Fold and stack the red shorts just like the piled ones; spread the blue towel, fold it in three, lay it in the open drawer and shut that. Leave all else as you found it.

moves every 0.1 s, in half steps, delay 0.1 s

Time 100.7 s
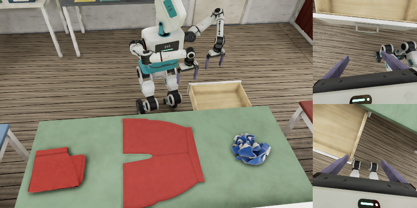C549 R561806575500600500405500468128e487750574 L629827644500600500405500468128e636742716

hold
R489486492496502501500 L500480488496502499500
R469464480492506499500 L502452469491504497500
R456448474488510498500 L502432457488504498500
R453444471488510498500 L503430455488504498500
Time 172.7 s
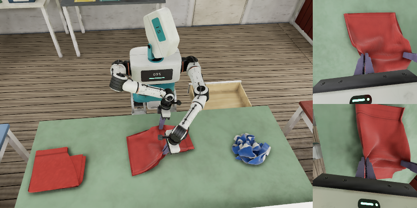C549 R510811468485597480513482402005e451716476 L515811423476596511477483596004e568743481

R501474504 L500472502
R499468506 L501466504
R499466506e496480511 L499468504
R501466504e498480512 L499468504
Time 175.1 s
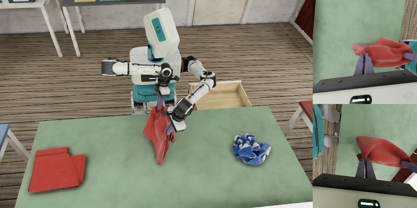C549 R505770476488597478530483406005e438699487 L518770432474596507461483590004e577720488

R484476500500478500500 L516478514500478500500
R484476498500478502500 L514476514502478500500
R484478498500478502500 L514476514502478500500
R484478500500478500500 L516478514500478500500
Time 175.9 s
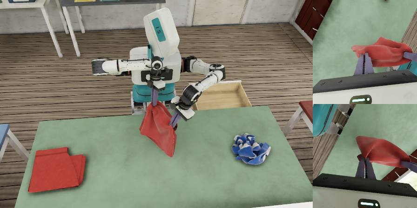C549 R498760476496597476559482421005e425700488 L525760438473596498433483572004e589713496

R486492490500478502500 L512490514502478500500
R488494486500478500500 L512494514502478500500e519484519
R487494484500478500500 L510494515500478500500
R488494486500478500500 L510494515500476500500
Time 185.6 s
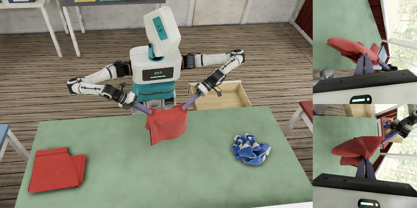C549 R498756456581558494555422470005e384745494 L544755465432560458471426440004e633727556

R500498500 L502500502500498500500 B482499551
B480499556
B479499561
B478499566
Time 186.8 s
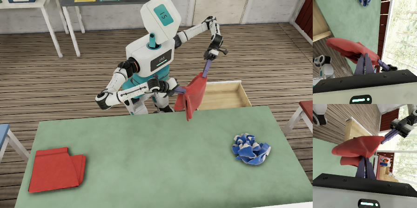C549 R550756505568558544562422509005e437745467 L581756539471560426513426434004e597727668

B472498582
B473498580
B473498578
B474498575
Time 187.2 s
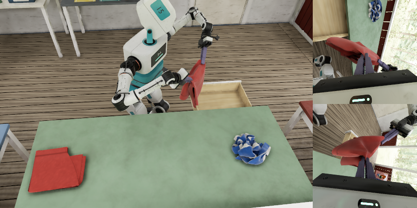C549 R559756528557558557558422522005e455745466 L582756569488560421527426439004e574727694

B475498572
R500500498 B477498568
B478499564
B480499559
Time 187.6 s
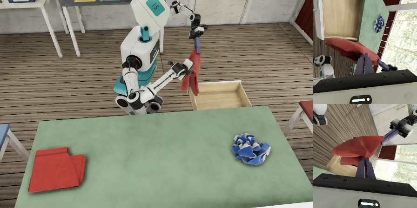C549 R563756556541558570551422536005e480745471 L576756601508560421542426448004e533727722

B481499554
B483499548
R499498496 L500498498 B485500542
B488500536
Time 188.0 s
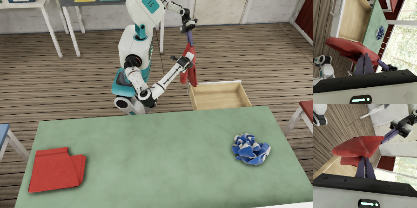C549 R563756572531558575545422542005e490745475 L568756619519560423549426454004e512727731

R500500498 B490500529
B493499522
B495500515
L502500498 B497500508
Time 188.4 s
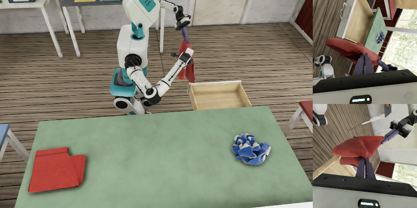C549 R561756583523558578541421547005e498745479 L562755630527560425553426459004e494727737

R500500498 B497500502
B491500500
B482500500
R496496501 B471500500
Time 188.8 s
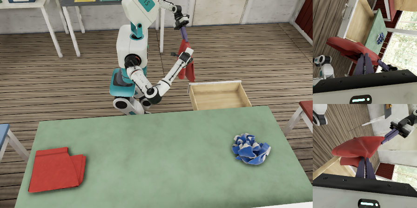C549 R559756584522558578541422547005e495745479 L559756630527561425554426459004e490727737

R496496501500500498500 L496498501500500500500 B462500500
B454500500
B448500500
B442500500
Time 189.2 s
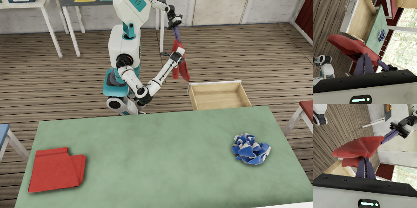C549 R541756584523558578540421547005e475745480 L541756631527561425554426459004e471727737

B437500500
B435500500
B434500500
B433500500
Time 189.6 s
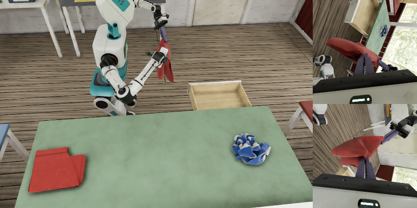C549 R516756584523558578540421547005e454745480 L517755631527561425554426459004e450727737

B435500500
B438500500
B442500500
B448500500
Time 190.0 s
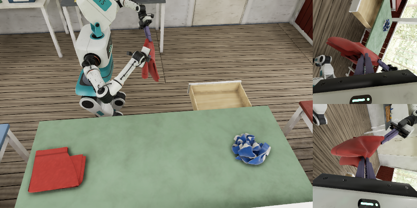C549 R484756585523558578540421547005e418745480 L485755631527561425553426459004e414727738

B455500500
B463500500
B471500500
B481500500
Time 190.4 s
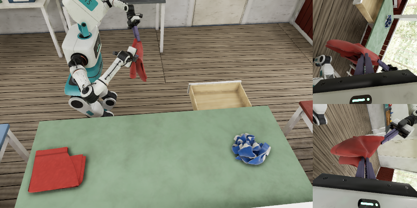C549 R466755585523558578540421547005e404745481 L467755632527561425553426459004e400727738

B491500500
B498500498
B500500492
B500500485
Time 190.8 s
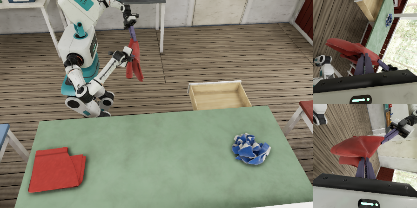C549 R461756584523558578540421547005e398745480 L462756631527561425553426459004e396727737

L498498500 B500500478
R500500498 B500500471
B500500464
L500500498 B499500457
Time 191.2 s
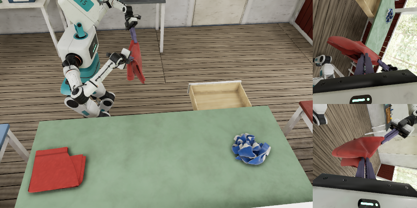C549 R459756576529558576544421544005e386745477 L464755623521561423550426455004e407727733

B499500451
R498498498 B500500445
L500498500 B500500440
R500500498 B500500435
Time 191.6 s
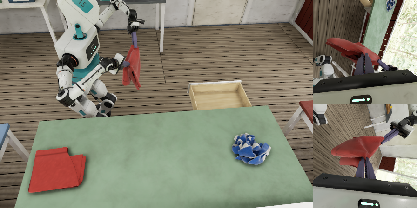C549 R452756560541558570550421536005e363745473 L464756605509561421542426448004e427727722

B500500430
B500500427
L500500500 B500500424
B500500421
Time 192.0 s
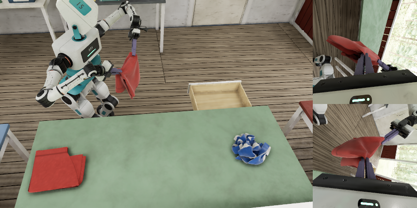C549 R439756539555558560556421525005e332745474 L460755580491561421530426440004e450727702

B500500419
B500500419
B500500418
B500500418
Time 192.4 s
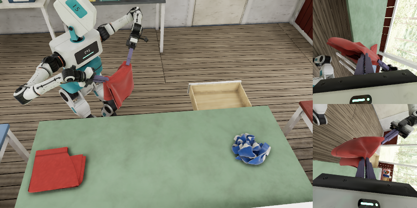C549 R418756519568558544561421510005e299745483 L449756554472561426514426434003e470727675

R498498498 B500500419
B500500420
B500500422
B500500425
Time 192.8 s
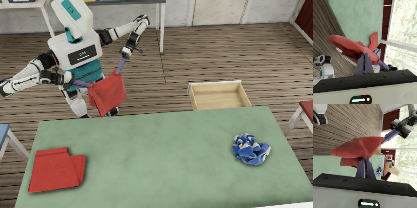C549 R393756506577558526561421494005e269745500 L432756532454561435497426433003e482727644

B500500429
B500500433
B500500438
R502500500 B500500442
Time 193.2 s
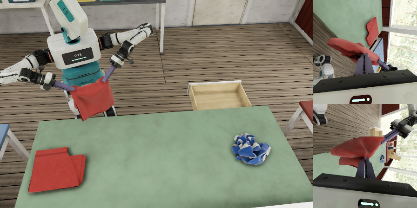C549 R373756499581558511559421483005e252745514 L416756518443561445485426434003e486727622

B500500448
B500500454
B500500460
B500500467
